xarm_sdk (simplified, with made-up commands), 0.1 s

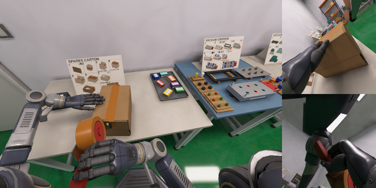R 144 138 1095, -20 98 -1, -10 -1 100, 12, tips 27 31 124, 21 63 126, 4 54 123, -12 58 120, -27 55 109. L 462 277 905, 11 -38 -92, -17 90 -39, 30, tips 56 -104 74, 27 -144 97, 4 -153 101, -18 -145 97, -40 -123 85. Base. Head -3 47. Camera 110 -3 1408, 68 -4 -73, -5 -100 0
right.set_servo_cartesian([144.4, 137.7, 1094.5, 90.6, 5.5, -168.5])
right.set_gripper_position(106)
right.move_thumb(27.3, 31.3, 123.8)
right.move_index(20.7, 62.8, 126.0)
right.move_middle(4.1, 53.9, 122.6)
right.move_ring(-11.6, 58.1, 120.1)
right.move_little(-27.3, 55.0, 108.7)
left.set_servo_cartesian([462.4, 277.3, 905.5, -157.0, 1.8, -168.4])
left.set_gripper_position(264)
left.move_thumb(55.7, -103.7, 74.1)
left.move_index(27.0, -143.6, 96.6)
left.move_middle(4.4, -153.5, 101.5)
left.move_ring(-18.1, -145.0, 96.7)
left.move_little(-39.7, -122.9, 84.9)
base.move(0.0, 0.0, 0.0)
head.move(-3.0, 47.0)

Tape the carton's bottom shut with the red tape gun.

right.set_servo_cartesian([170.4, 137.4, 1132.8, 88.5, -2.8, -168.5])
right.set_gripper_position(5)
right.move_thumb(7.9, 60.8, 110.3)
right.move_index(20.5, 44.1, 119.1)
right.move_middle(4.5, 49.7, 120.5)
right.move_ring(-12.3, 58.2, 119.9)
right.move_little(-27.4, 54.5, 108.7)
left.set_servo_cartesian([461.2, 277.7, 897.5, -159.7, 1.6, -168.9])
left.set_gripper_position(130)
left.move_thumb(55.8, -103.7, 74.2)
left.move_index(27.9, -135.4, 104.7)
left.move_middle(6.4, -142.4, 112.5)
left.move_ring(-18.1, -145.0, 97.7)
left.move_little(-40.1, -122.6, 85.5)
base.move(0.1, -0.1, 0.0)
